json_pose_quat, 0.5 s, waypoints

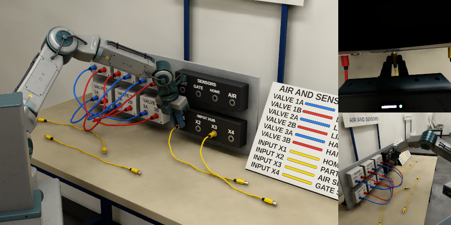R 416 -561 79, 22 -30 -93, -79 -61 1, 14. Base. Camera -1398 -139 847, 91 -19 -36, -21 -98 -1
{"arm": {"position": [0.416, -0.561, 0.079], "rotation": [0.089, 0.881, -0.432, 0.171], "gripper": 0.014}, "base": [0.000, 0.000, 0.000]}

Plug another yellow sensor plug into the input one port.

{"arm": {"position": [0.420, -0.567, 0.079], "rotation": [0.093, 0.879, -0.431, 0.178], "gripper": 0.000}}
